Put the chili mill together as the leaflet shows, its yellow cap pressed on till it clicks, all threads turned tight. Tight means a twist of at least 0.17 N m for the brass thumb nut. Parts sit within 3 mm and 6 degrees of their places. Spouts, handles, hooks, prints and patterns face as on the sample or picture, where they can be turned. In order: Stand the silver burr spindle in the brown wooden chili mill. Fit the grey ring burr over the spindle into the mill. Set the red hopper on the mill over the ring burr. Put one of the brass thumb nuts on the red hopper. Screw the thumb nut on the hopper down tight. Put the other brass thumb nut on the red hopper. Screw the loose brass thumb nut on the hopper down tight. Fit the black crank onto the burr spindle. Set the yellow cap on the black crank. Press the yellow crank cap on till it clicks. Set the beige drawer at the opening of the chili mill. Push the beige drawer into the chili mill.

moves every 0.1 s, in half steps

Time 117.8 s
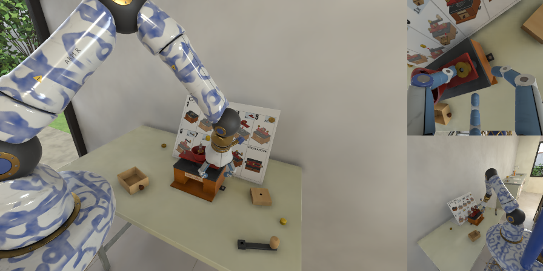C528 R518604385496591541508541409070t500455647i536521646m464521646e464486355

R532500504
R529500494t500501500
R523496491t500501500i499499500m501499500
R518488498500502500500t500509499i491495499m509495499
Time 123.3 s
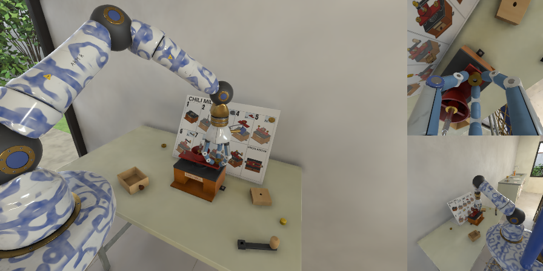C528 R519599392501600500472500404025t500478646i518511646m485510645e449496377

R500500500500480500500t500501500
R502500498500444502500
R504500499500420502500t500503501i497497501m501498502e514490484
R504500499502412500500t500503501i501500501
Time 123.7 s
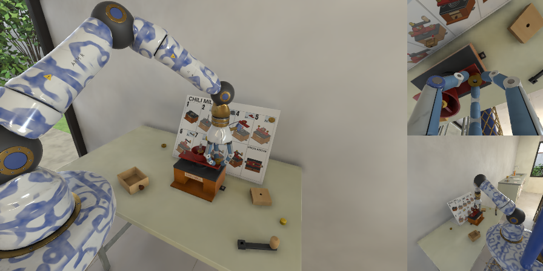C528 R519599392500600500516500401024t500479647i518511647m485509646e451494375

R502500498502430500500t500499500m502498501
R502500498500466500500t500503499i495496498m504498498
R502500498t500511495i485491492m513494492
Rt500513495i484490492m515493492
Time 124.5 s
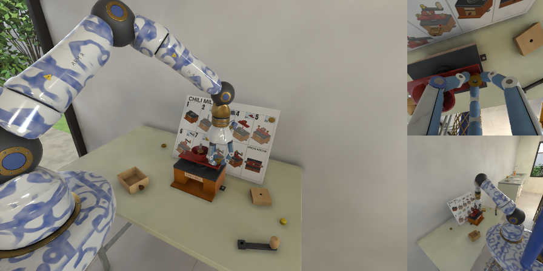C528 R519599391500600501528501404019t500481646i516510646m486506646e452493373

R498498500500536500500
R498498500500536500500
R498498500500536500500
R498498500500536500500t500517491i477488486m521489486
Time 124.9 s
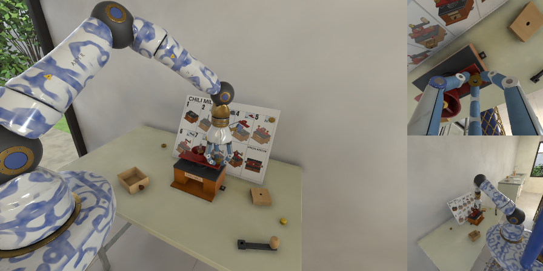C528 R519599391500600501501501400019t500481646i517509646m487507646e451494375

R498498500500536500500t500519490i474487484m522487485
R498498500500536500500
R498498500500536500500i473489484
R500498500500528500500m520486485
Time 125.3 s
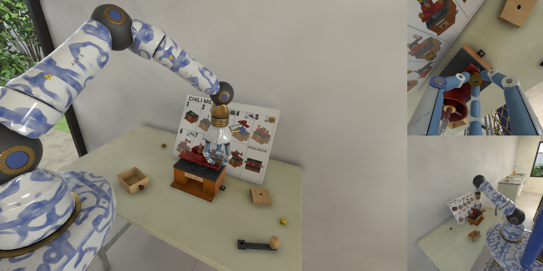C528 R519599392500600501476501403019t500481646i518508646m489508645e450495377

R500498500500514500500
Ri471491484m519485486
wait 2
Rt500510496i484495493m510492494
Rt500499500i500499500m501500500
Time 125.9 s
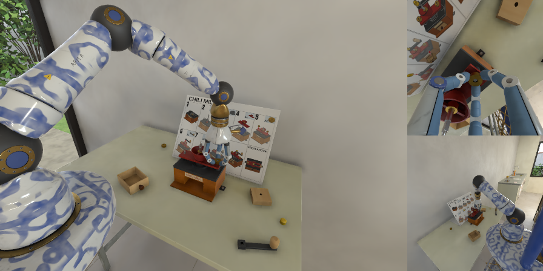C528 R519599392500600501473501404020t500481646i519508647m489508646e449496377

Ri501500500m499500500
Rt500499500i501501500m499501500
Rt500499499i501501499m498501499
hold
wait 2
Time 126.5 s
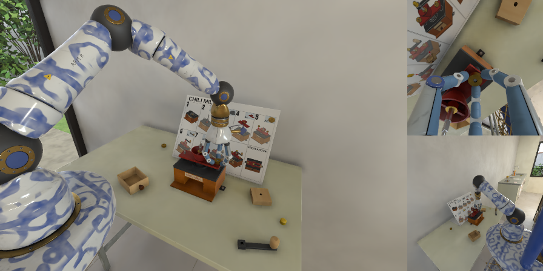C528 R519599392500600501472501404026t500478646i522509646m486510645e449496377

R500498500500480500500i499500500
R502500498500444500500
R504500499500420500500t500503501i495501501m501498502
R504500497500412500500m501498501e514490484
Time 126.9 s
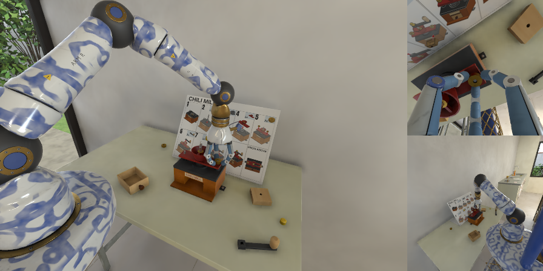C528 R519599391500600501516501401024t500479646i519509647m485509647e451494374

R502498498500430500500t500503501i495500501m498500501
R502500500500466500500t500501500i499500500m501499500
R500500500500492500500t500509496i490493495m511494495
Rt500514493i483488489m519489489
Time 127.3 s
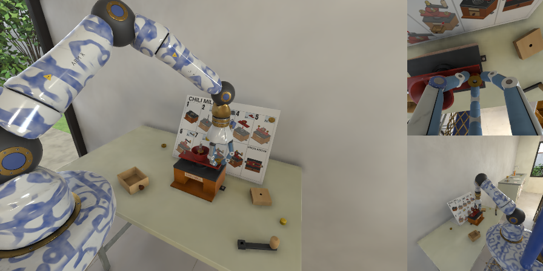C528 R520599391500600501539501408021t500480647i516510647m486508647e453493373

Rt500515493i482488489m519489489
R500500498500508500500t500516493i482487489m519489488
R498498498500522500500t500518491i481486487m521488486
R498498500500532500500t500520490i479485485m523487484
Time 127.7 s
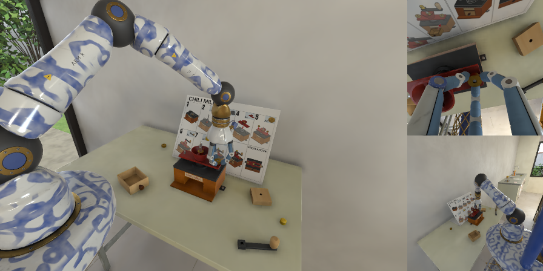C528 R519599391500600501528501404019t500480646i516509646m488509646e452493373

R496498499500536500500t500520489i477485484m523486484
R496498499500536500500m521485484
R498498502500536500500t500520489i475487484m519484485
R498498502500536500500
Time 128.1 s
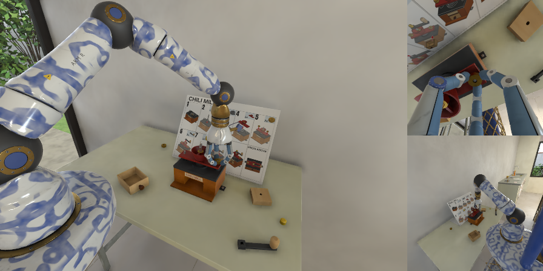C528 R519599391500600501501501400019t500481646i518506646m491511645e451494375

R498498502500536500500i473489484m517481486
R498498502500536500500
R500496502500536500500t500519490i472492484m514478486
R500496502500526500500
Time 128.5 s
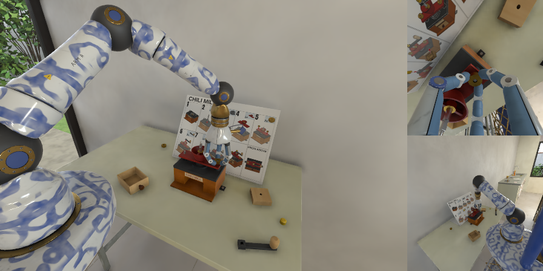C528 R519599392500600501475501403019t500481646i519504646m493512645e449496377

R500498500500512500500i470494483m513476486
hold
Ri470495483m512475486
hold
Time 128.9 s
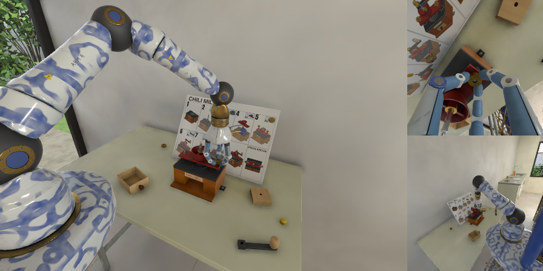C528 R519600392500600501473501404019t500481646i518506646m492511645e449496377

Rt501519490m511474486
Rt501515493i479492489m512481489
Rt500505498i492498497m504494497
Rt500499500i501499500m500501500
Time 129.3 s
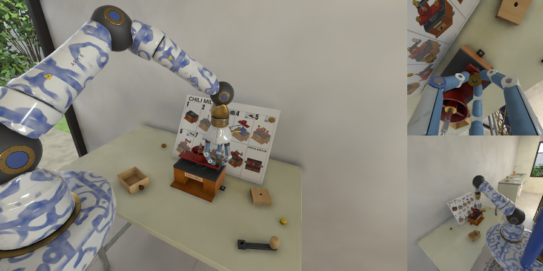C528 R519599392500600501473501404020t500480646i519507646m492512646e449496377

Ri501500500m499501500
Rt500499500i501500500m498500500
Rt500498500i501501500m498500500
Ri501500499
Rm499500499
R500500500500494500500t500501499
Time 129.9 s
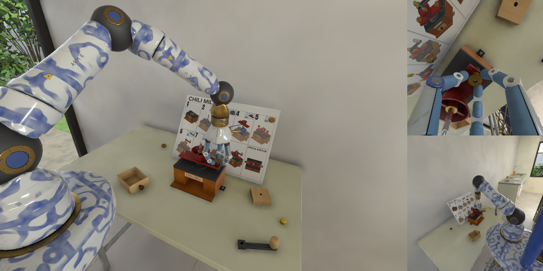C528 R519599392500600501472501404026t500477646i521508646m489513646e449496377

R500500500500464500500t500502500
R502498498500430500500i497503501m497494502
R504498497500412500500t500503501i499504501m498494502
R504500499500416500500t500504500m500495501
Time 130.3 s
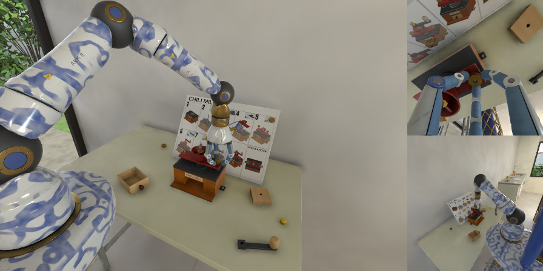C528 R519599391500600501516501401024t500479647i520510647m486509647e452494374

R502500498500448500500t500501500i498500500m501498500
R502500498500482500500t500508496i489494495m511495494
Rt500515492i480489489m521490487
Rt500520489i476486485m526487482
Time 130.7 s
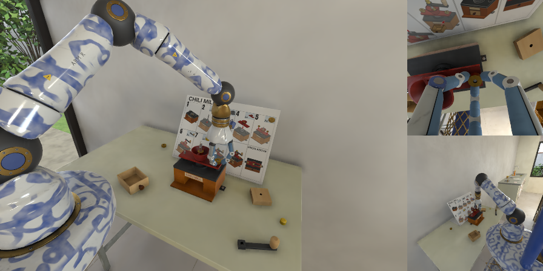C528 R519599391500600501539501408020t500480646i517510646m487507646e453493372

R502498500500504500500m526488483
R500498500500518500500
R500498500500530500500
R500498500500536500500i476488486m524488484
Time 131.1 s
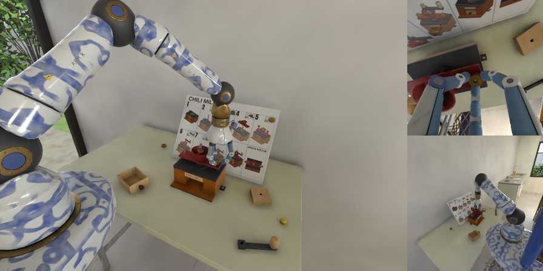C528 R519599391500600501529501404019t500481646i519508646m489508646e452493373

R500498500500538498500
R500498500500538498500i474491485m522486484
R500498498500538500500
R498498500500538500500t500518491i472493485m520484484
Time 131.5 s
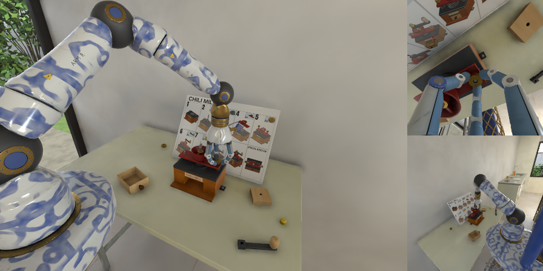C528 R519599392500600501502501400020t500481645i520506646m490511646e451494375

R498498500500538500500
R498498500500536500500i472494485m519481484
R500498500500534500500t500516492i477492488m515482488
R500496500500522500500t500518491i475490486m516480486
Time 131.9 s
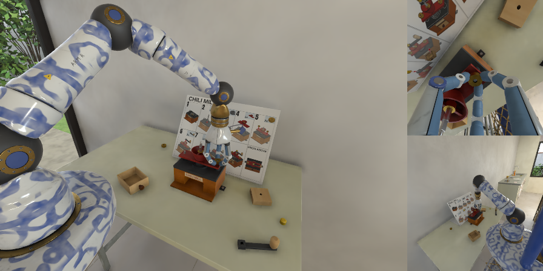C528 R519600392500600500475501403019t500481646i517509646m493512645e449496377

Rm515479486
Ri474491485
Rm514478485
hold
Rm513477485
hold
R500494500i474492485m513476485
hold
Rt501519490m512475485
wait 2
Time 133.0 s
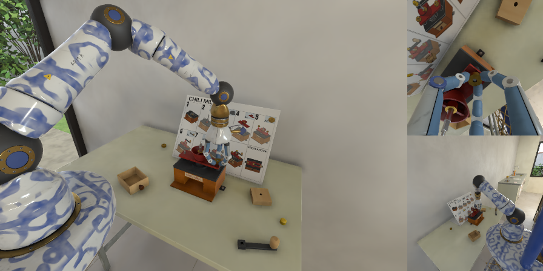C528 R519599392500600501473501404019t500481646i517509646m493511645e449496377

Rt500510496i486496494m508487494
Rt500501500i500499500m501500500
Rt500499500i501500500m499500500
Rt500499499i501501499m499500499
R500498500t500498499i501501499m498499499
